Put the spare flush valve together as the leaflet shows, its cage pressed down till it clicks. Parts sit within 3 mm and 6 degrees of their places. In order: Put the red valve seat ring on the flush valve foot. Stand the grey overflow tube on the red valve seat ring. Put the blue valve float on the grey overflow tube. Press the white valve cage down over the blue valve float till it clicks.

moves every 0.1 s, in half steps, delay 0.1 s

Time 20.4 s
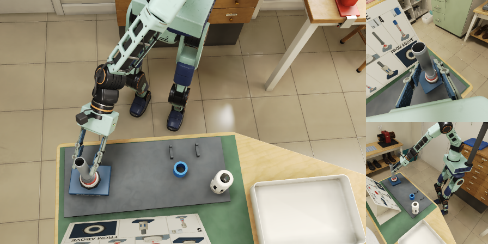C567 R453761322474563427406500534042e518653410

hold
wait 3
R505498511500500500518
R516496523
R540496527498494499500
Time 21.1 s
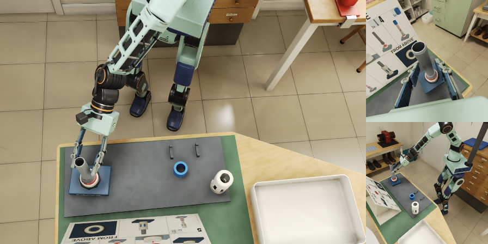C567 R453761322474563427406500534050e519653410

R565502525498486499500
R586512520497480501500
R597520513497478501500
R603528509497478501500
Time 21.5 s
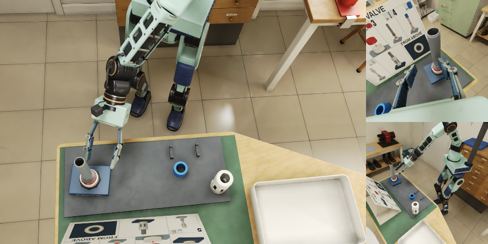C567 R466761328481562424403500525068e525650413

R605530509497478501500
R603530509497478501500
R604530511498476499500
R601532511498476499500
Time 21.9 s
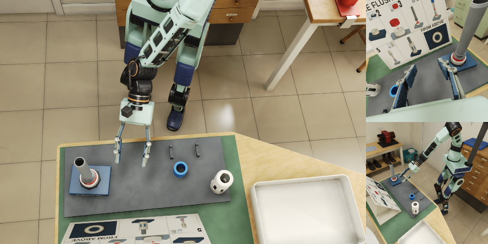C567 R489768330493560420400500509068e536654414

R599534514496476499500
R600536517496478499500
R594538518497478501500
R580534518497480501500
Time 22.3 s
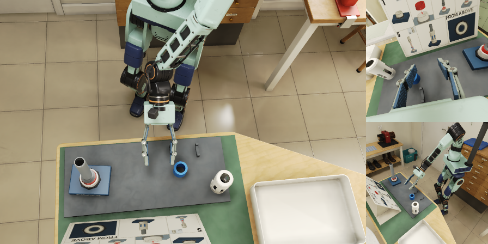C567 R509774332505558419400500493068e545659413

R562530516498484499500e519524494
R537526510498490499500
R518520505500494500500
R509512501
